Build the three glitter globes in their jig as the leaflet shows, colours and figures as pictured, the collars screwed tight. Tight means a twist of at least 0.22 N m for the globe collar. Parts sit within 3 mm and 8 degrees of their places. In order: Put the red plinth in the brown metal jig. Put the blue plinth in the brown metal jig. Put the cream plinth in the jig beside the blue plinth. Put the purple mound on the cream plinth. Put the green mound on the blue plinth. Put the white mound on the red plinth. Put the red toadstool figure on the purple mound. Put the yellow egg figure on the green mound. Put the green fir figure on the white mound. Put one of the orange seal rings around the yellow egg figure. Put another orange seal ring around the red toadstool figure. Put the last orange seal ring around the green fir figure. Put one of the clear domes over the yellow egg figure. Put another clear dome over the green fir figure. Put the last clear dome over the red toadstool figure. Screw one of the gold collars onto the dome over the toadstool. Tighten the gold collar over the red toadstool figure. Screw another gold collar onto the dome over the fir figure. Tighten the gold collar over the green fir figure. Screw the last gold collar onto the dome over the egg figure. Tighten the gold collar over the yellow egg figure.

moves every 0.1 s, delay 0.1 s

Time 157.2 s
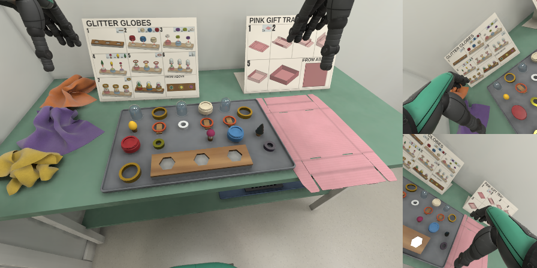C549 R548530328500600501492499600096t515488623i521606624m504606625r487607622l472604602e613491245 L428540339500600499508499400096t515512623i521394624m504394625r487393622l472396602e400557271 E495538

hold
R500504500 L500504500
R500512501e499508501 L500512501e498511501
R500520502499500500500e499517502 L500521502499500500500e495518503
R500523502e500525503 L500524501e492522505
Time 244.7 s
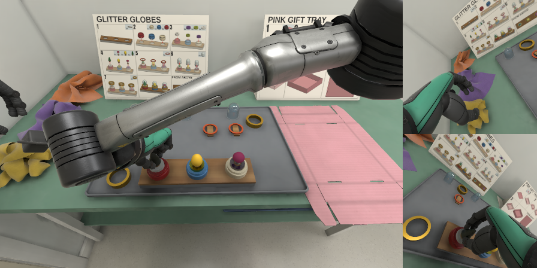C548 R472583305507600506516493599015t515531624i524561625m506561626r490543556l478542551e546513291 L400561313500600500518500402040t515481624i524426625m506426626r490459565l479461559e372541215 E500535

hold
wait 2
Rt500505498i500498499m500496498
Rt501500500i500499500m500499500
Rt500499500i500501500m500501500
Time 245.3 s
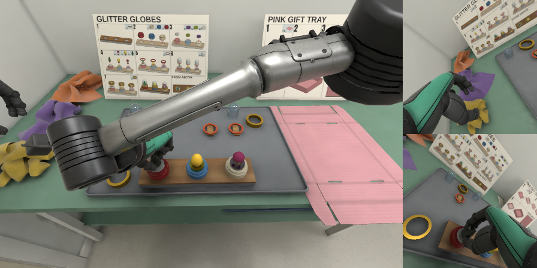C548 R472584305507600506516493599015t514531624i524561625m506561626r490543556l478542551e546515291 L400561313500600500518500402040t515481624i524426625m506426626r490459565l479461559e372541215 E500535

R500500500t500499500i500502500m500502500
Rt500498500i500503500m500503500
Rt500497500i500503500m500503500
Rt500492500i500509500m500508500r500498504l501498502
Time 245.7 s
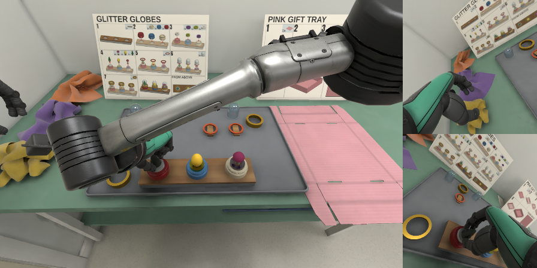C548 R472584305507600506516493599019t515529624i524562625m506563626r490543556l478542551e546515291 L400561313500600499518500402040t515481624i524426625m506426626r490459565l479461559e372541215 E500535

Rt500488500i500513500m500513500r500499503l501497503
Rt500484500i500517500m500516500r500498507l500498505
Rt500484500i500517500m500517500r500500504l500499504
Rr500500504
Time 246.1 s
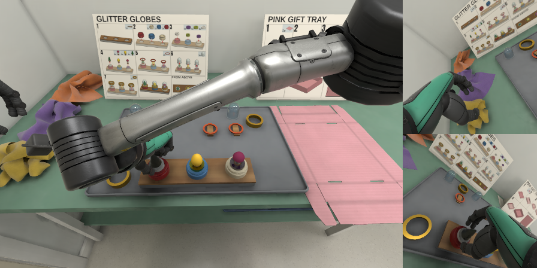C548 R472584305507600506516493599044t514517625i524576626m506576626r490542560l479539554e546515291 L400561313500600499518500402040t515481624i524426625m506426626r490459565l479461559e372541215 E500535

Rr500500502l501500502
Rr500500502
Rl500500502
R500494500500501500500r500500502l500500502
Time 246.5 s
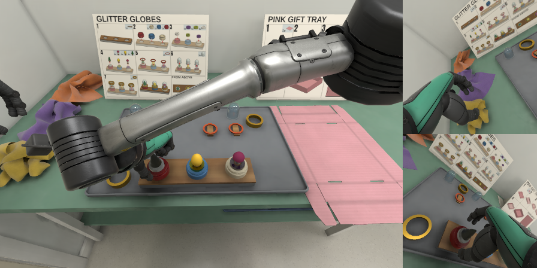C548 R472584305507600506516493599066t514506624i524587625m507588626r490541564l479539558e546515291 L400561313500600499518500402040t515481624i524426625m506426626r490459565l479461559e372541215 E500535

R500483500500503500500r500499501
R504471505499508500500
R511463513499515501500r500499501
R522470526499522502500e511481495 Le500500501
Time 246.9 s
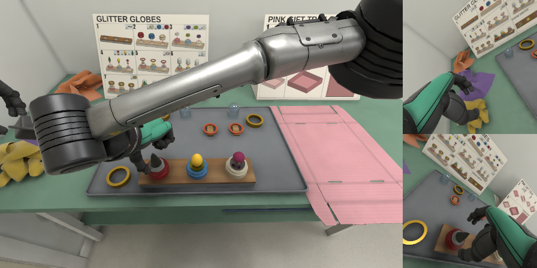C548 R473576306507600504523494597066t514506624i524587625m507588626r490541565l479539559e546513291 L400561313500600499518500402040t515481624i524426625m506426626r490459565l479461559e372541215 E500535

R532489538499526503500e514488497
R539508546499528503500
R541520548499528503500
R540524548500528503500
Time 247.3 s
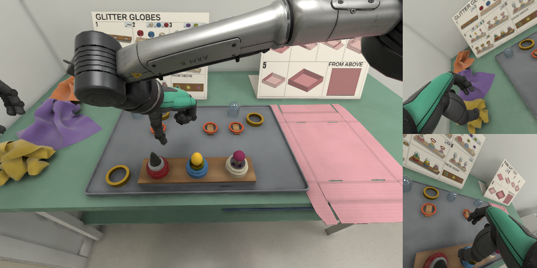C548 R486572321504600501557497582066t514506624i524587625m507588626r490540566l479539559e552508290 L400560312500600499518500402040t515481624i524426625m506426626r490459565l479461559e372540215 E500535

R539527546501527502500
R537528543501524502500
R534530540501518502500
R527528531501511501500
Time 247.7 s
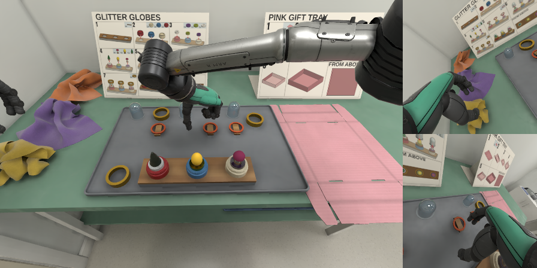C548 R502584339500600500582500557066t514506624i524587625m507588626r490540566l479539559e557516292 L400560312500600500518500402040t515481624i524426625m506426626r490459565l479461559e372540215 E500535

R516525519501505500500
R507517508
hold
R500501500500500500500
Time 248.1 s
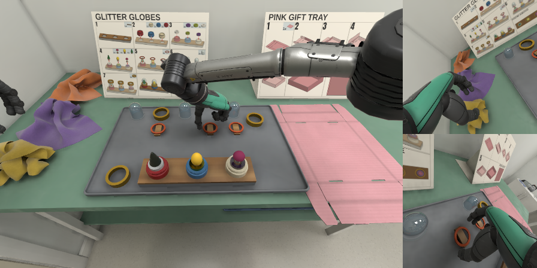C548 R508592347500600501586500551066t514506624i524587625m507588626r490540566l479539559e558522293 L400560312500600499518500402040t515481624i524426625m506426626r490459565l479461559e372540215 E500535

hold
hold
R499506499
R499511499
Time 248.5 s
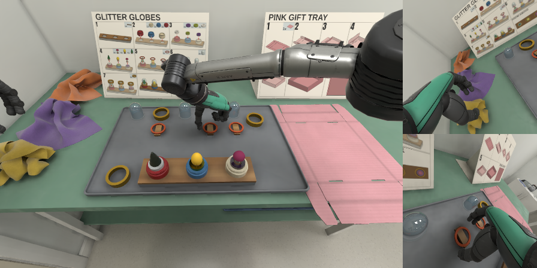C548 R508593347500600500586500551066t514506624i524587625m507588626r490540566l479539559e558523293 L400560312500600499518500402040t515481624i524426625m506426626r490459565l479461559e372540215 E500535

R499514499
R500511500
R500507500
hold
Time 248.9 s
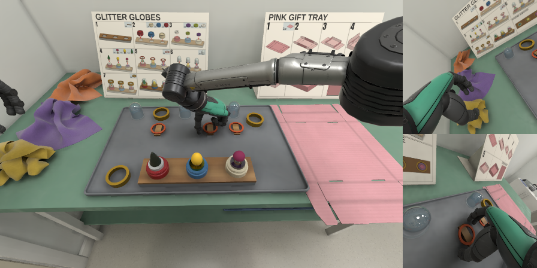C548 R507598346500600500586500551066t514506624i524587625m507588626r490540566l479539559e557525294 L400560312500600499518500402040t515481624i524426625m506426626r490459565l479461559e372540215 E500535

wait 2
Rt501505500i500495500m500494500
Rt501511500i500489500m500489500
Rt500511500i500488500m500488500
Rt500510500i500495500m500494500
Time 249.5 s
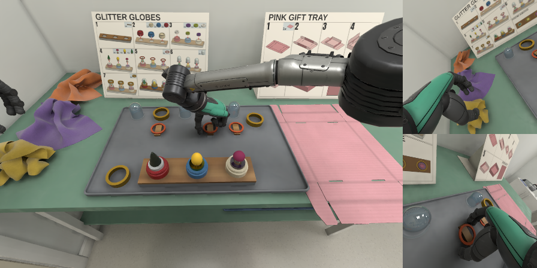C548 R507598347500600500586500551057t515510625i524582626m506582626r490540566l479539559e557525294 L400560312500600499518500402040t515481624i524426625m506426626r490459565l479461559e372540215 E500535

Rt500503500i500495500m500495500
Rt500499500i500498500m500498499
Rt500503499i499496499m500496498r500500499l500500499
Rt501510498i499496499m500495498r500500497l501500497
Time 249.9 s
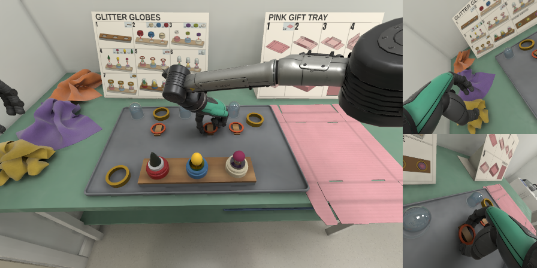C548 R507598347500600500586500551045t515516625i524575626m506576626r490540566l479539559e557525294 L400560312500600499518500402040t515481624i524426625m506426626r490459565l479461559e372540215 E500535

R500495500t501512498
R500487500t501512498i500495499m500494499r500500497
R500477500r500500497l501500497
R500471499t500511499
